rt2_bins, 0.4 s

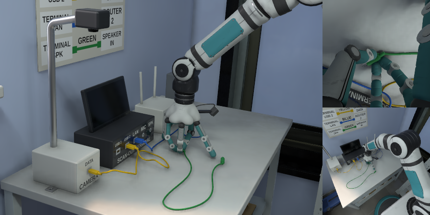R 646 48 864, 1 0 -100, 22 97 0, 7, tips 0 -12 145, 100 -32 140, 7 10 145, -7 10 145, -94 -31 143. Camera 128 1145 1376, 45 -84 -30, -87 -49 5

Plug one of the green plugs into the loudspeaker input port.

0 128 127 151 138 129 132 255 128 128 128 128 128 128 128 128 128 128 128 128 130 129 129
